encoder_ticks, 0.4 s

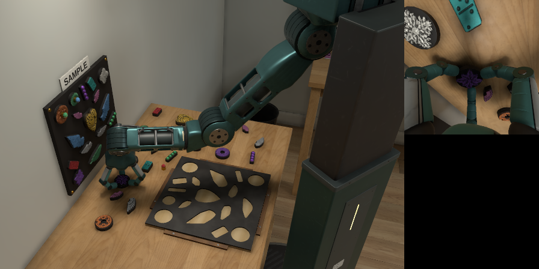R joints -66 36 59 -41 -89 -94, 355 432 5, 4 3 -100, -94 34 -3, 45, tips 0 -34 138, 23 13 136, -27 15 137. Torso joints 670. Base. Camera -559 722 906, 67 -43 -61, -54 -84 0
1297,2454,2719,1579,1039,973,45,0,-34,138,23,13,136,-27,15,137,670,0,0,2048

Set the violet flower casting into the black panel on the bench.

1296,2454,2725,1578,1033,967,49,0,-37,142,25,15,136,-29,17,137,670,0,0,2048
